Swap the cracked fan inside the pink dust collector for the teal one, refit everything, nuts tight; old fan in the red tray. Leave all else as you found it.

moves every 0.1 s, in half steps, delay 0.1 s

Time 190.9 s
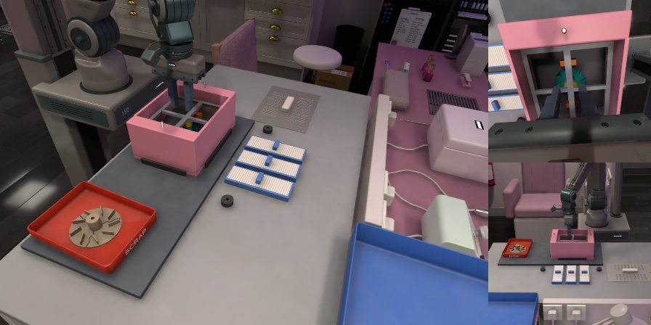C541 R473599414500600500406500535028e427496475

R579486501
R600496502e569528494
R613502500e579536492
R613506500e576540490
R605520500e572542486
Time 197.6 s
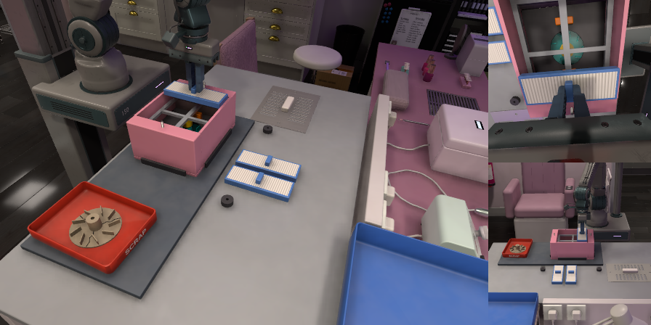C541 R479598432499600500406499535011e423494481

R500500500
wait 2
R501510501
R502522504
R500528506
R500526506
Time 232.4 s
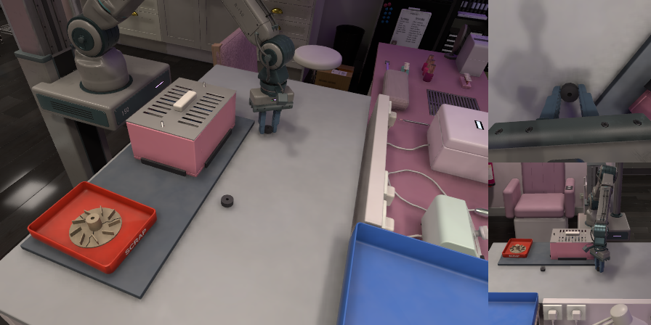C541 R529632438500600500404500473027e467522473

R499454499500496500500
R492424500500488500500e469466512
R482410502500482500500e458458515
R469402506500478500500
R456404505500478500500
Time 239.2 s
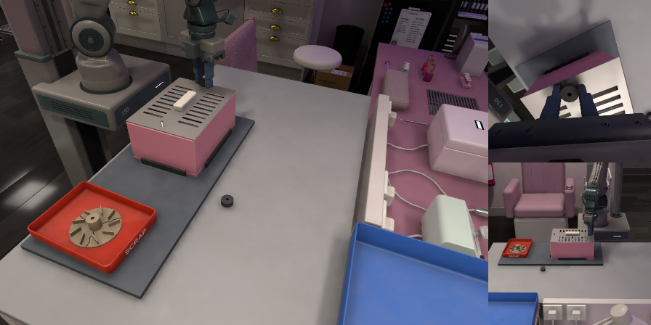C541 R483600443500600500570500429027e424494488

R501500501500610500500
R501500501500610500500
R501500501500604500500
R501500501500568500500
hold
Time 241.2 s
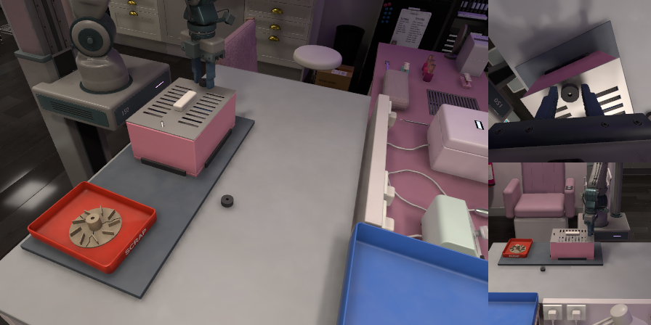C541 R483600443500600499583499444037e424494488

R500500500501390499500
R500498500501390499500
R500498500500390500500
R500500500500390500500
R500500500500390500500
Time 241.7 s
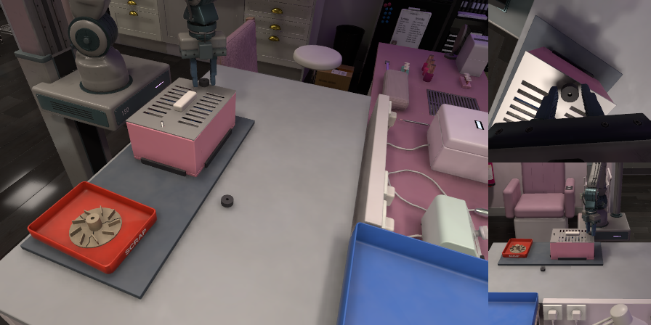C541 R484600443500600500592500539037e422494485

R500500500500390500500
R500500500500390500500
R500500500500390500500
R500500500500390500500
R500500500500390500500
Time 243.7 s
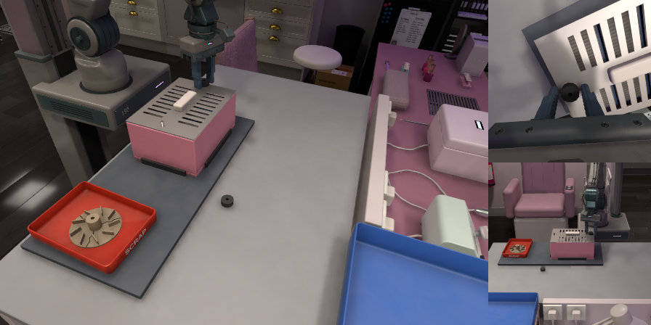C541 R484600443500600500439500421037e419493480

R499500499500502500463
hold
hold
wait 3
R500500500500544500500
R500500500500588500500
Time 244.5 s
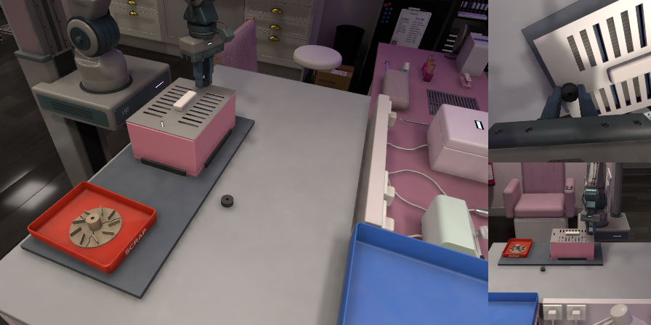C541 R483600443500600500438500421025e419493480

R500500500500608500500
R500500500500608500500
R500500500500610500500
R500500500500610500500
R500500500500610500500
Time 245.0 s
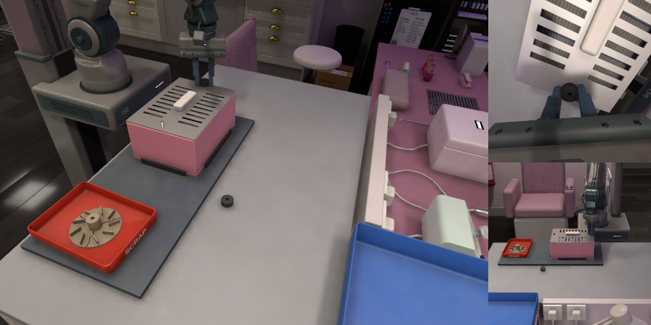C541 R484600443500600500400500508025e420493481

R500500500500610500500
R500500500500610500500
R500500500500610500500
R499500499500610500500
R497500500500610500500e506502511
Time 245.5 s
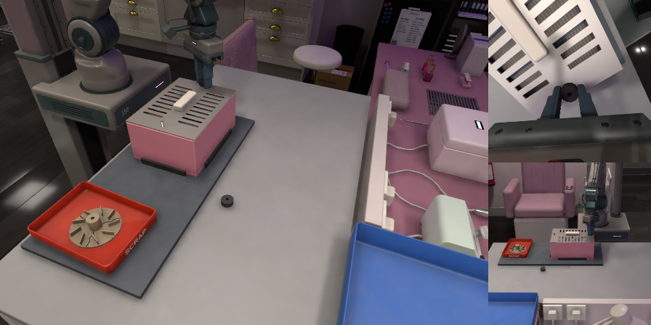C541 R484600443500600500443500582025e421494482

R499500501500610500500
R499500501500610500500
R499500501500610500500
R499500501500610500500
R499500501501610501500
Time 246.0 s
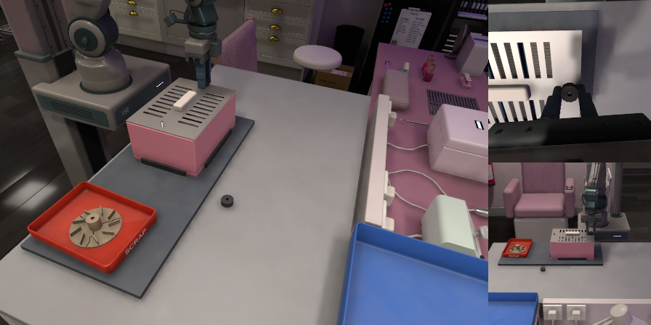C541 R484600443501600500538500593025e422494484

R499500501501610501500
R499500501501612501500
R499500501501612501500
R500500503501610501500
R500500503501610501500
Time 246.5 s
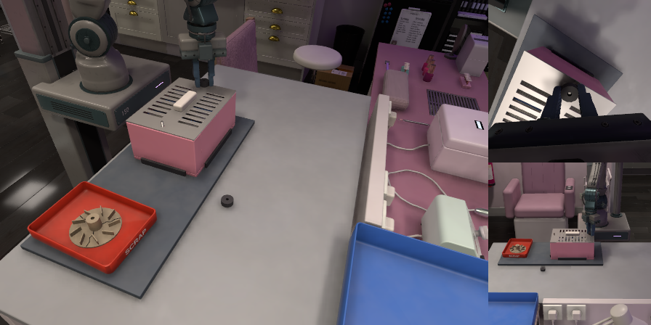C541 R484600443501600500598499519025e423494485

R500500503501610501500
R500500503501610501500e510504515
R500500503501610501500
R500500503501610501500
R500500503501610501500
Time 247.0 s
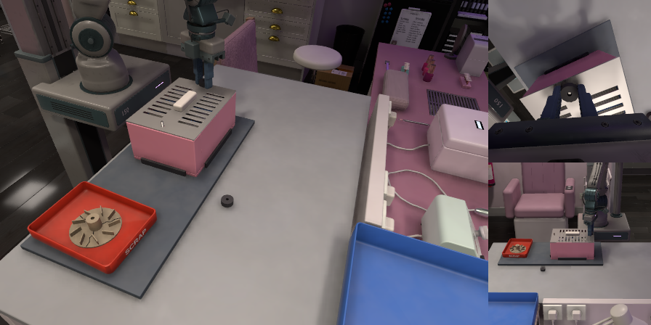C541 R483600443500600499570499428025e424495488

R501500501500610500500
R501500501500610500500
R501500501500604500500e518504522
R501500501500566500500
R501500501500526500500
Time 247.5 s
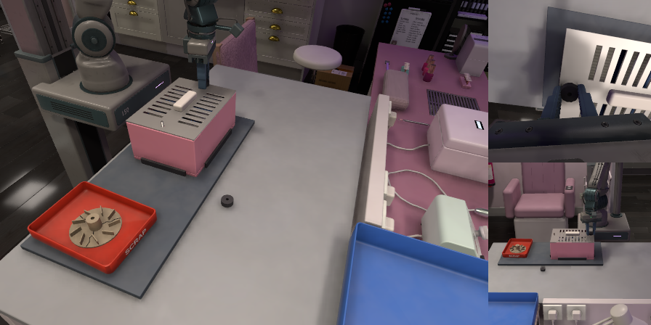C541 R483600443500600500480500402025e427495492

hold
hold
R501500501501498499512
hold
hold
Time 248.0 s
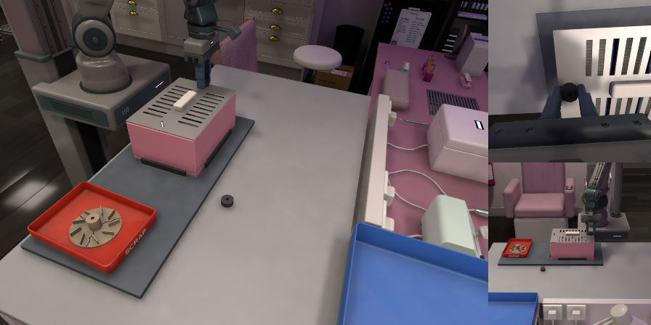C541 R483600443500600500469500405031e428495493

R499500499500500500500
R499500499500494500500
R499500499500456500500
R500500500500416500500
R500500497500394500500
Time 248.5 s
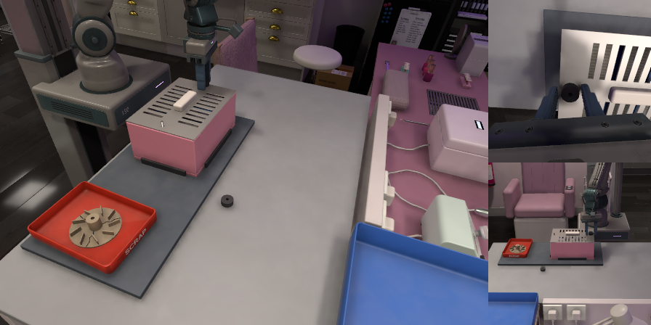C541 R483601443500600500489500401037e427495492

R501500499500390500500
R500500500500390500500
R500498500500390500500
R499498499500390500500
R500500500500390500500
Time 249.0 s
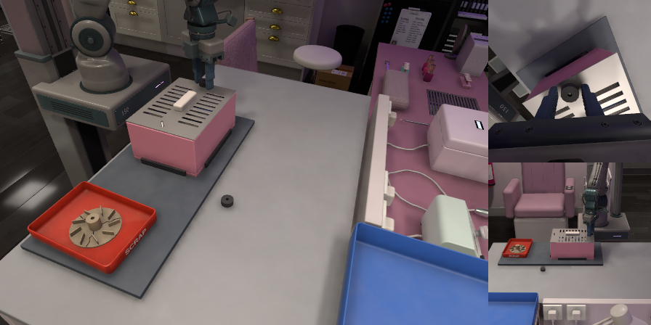C541 R483600443500600500577500436037e424494488

R501500501500390500500
R501500501500390500500
R500500500500390500500
R500500500500390500500
R500500500501390501500
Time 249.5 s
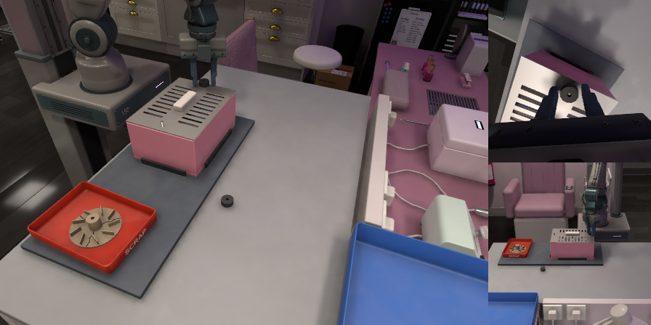C541 R484600443500600499596500529037e423494485

R500500500501390501500
R500500500500390500500
R500500500501390499500
R499500501501390499500
R500500500500390500500
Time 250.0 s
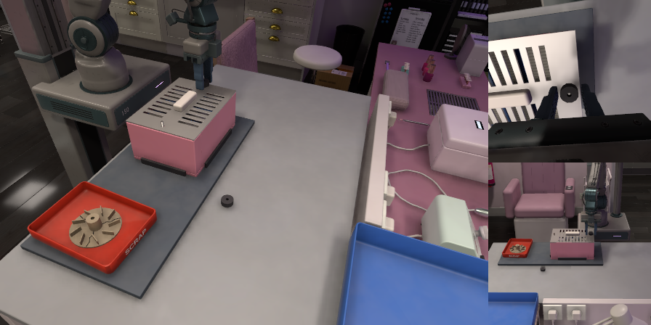C541 R484600443500600500528500596037e422494483

R500500500500390500500
R500500500500390500500
R499500499500390500500
R499500499500390500500
R500500500500390500500
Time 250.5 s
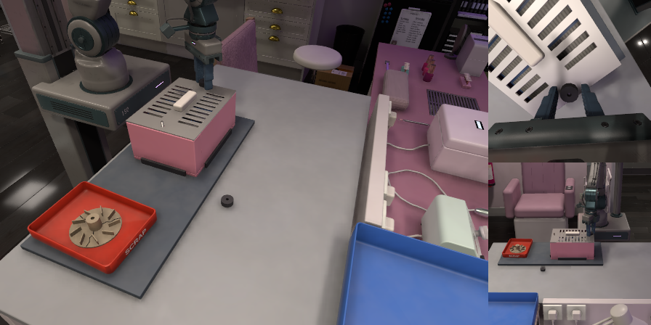C541 R483600443500600500435500576037e421494481

R501500501500390500500
R500500500501390499500e499500501
R500500500501390499500
R500500500500390500500
R500498500499390499500
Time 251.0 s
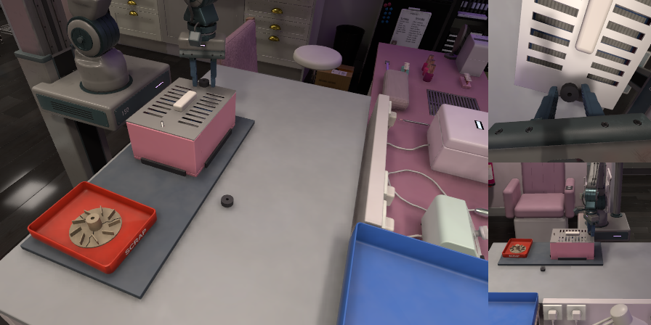C541 R484601443500600500401500488037e420494481

R500498500500390500500
R500500500500398500500
R500502500500434500500
R500500500
R499498499500496500500
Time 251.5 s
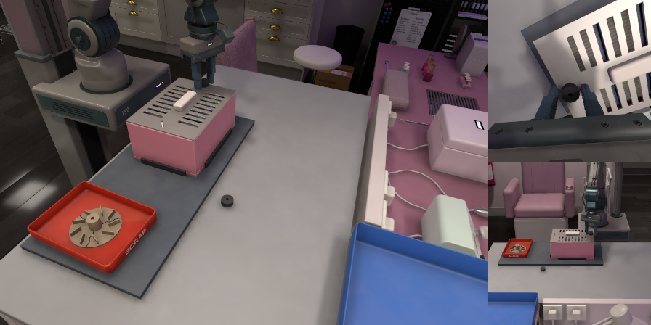C541 R484601443500600500438500421037e420494480

R500500500500500500463
R500500500
R500500500
hold
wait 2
R500500500500544500500
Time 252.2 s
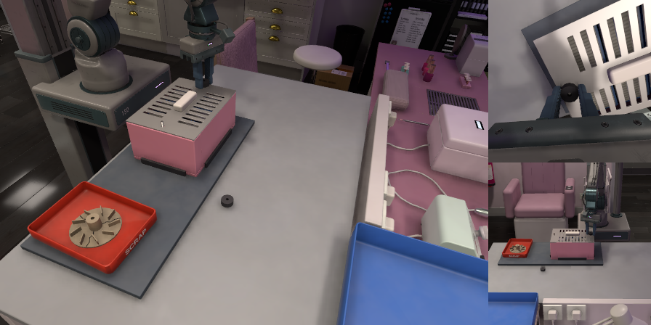C541 R483600443500600500439500421027e419494480

R500500500500588500500
R500500500500608500500
R500500500500608500500
R500500500500608500500
R500500500500608500500
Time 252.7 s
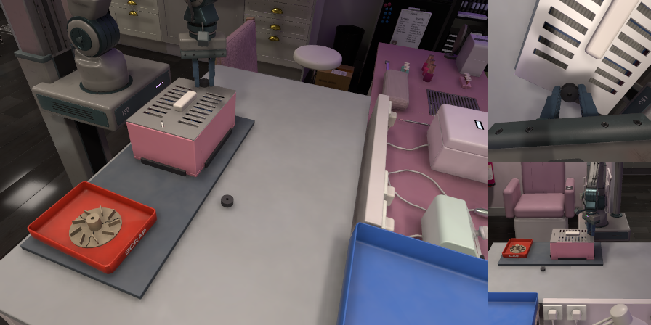C541 R484601443500600500401500488027e420494480

R500500500500610500500
R500500500500610500500
R500500500500608500500
R500500500500608500500
R500500500500610500500
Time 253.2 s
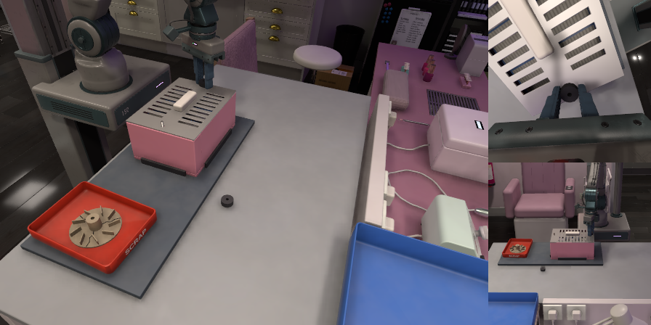C541 R484601443500600500434500575027e420494481

R499500501500610500500
R499500501500608500500e507502513
R499500501500608500500
R499500501499610501500
R499500501500610500500
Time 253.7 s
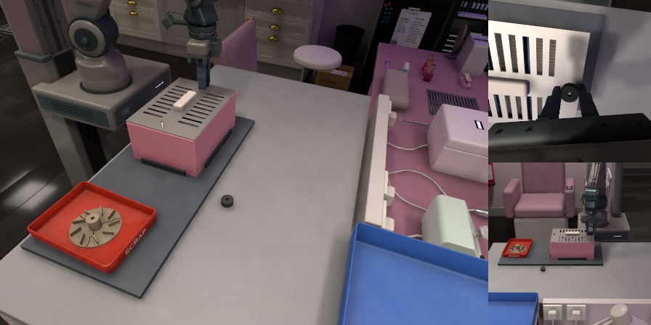C541 R484601443501600500535500594027e422494484

R499500501501608501500
R499500501501608501500
R499500501501610501500
R499500501501610501500
R499500501501608501500
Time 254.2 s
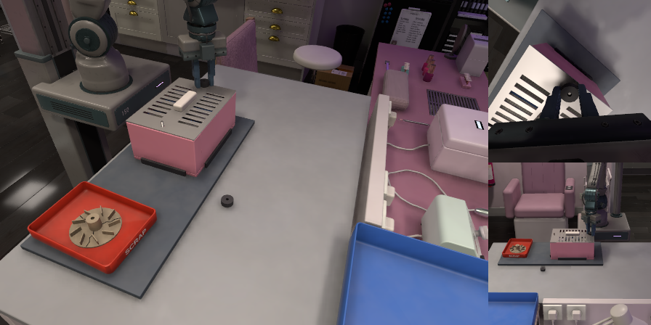C541 R484601443501600500595499532027e422494485

R499500501501608501500
R499500501501610501500
R500500503501610501500
R500500503501610501500
R500502503501608501500e515504517
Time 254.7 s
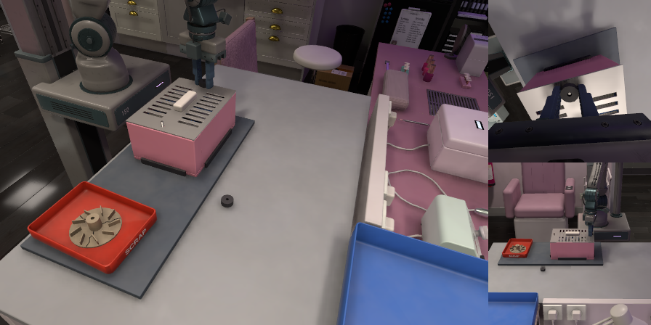C541 R484601443500600499580499439027e424494487

R501502501501608501500
R501502501501604501500
R501502501500570500500
hold
hold
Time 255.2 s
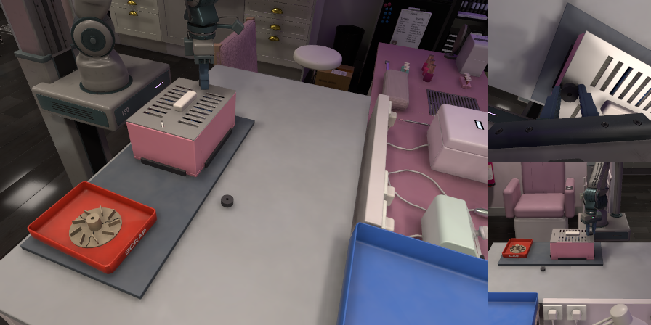C541 R483601443500600499516499401027e426495491

hold
R501502501501530499500
R501500501501554499500
R501500501501566499500
R501500501500564500500
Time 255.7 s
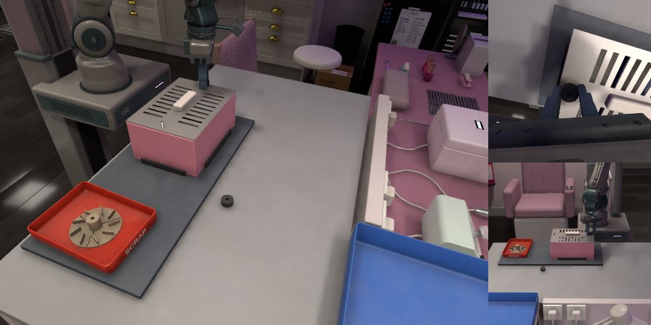C541 R483601443500600500494500400027e427495491

R500500500500546500500
hold
hold
hold
R500500500501508499511
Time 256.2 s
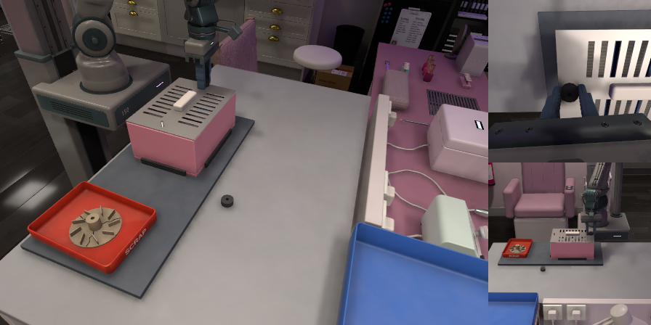C541 R483601443500600500472500404027e428495493

hold
hold
hold
hold
hold
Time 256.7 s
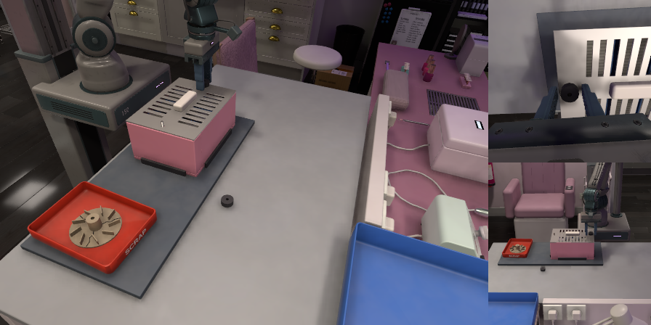C541 R483601443500600500469500405038e428495493

R500478500
R501456496500494500500
R505452480500458500500
R510466460500422500500
R520484430500402500500
